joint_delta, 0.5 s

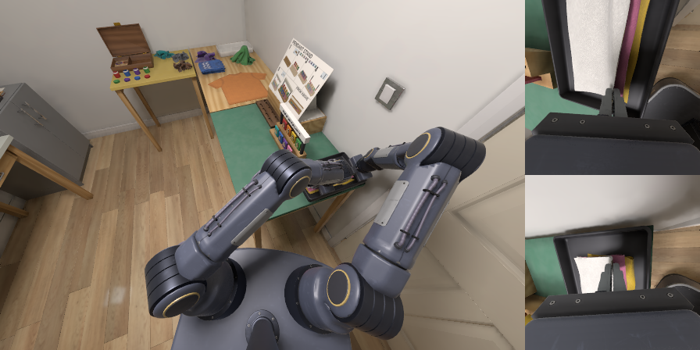R joints 14 50 -15 83 9 21 33, 592 -386 43, 37 2 -93, -85 -41 -34, 3. L joints -50 83 -7 56 -32 54 3, 502 -200 43, 31 15 -94, -85 -41 -34, 2. Torso joints 555. Base. Head 5 55. Camera 45 4 758, 57 5 -82, 9 -100 0

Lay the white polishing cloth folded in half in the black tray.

R512501508509501487490502 L496507499503500495508498 B500500500 E500500
